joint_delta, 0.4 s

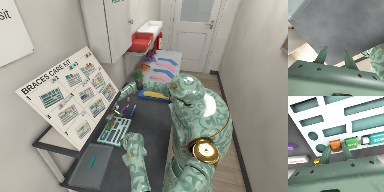R joints 91 43 -79 95 -142 108 34, 586 -239 29, 12 -5 -99, 31 95 -1, 35. L joints 98 47 -73 130 139 -126 66, 409 170 124, -2 -2 -100, -88 -47 2, 50. Torso joints 194. Base. Camera 400 583 887, -6 -80 -60, -100 7 0

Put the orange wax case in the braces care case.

R519501499502506517492500 B500500500
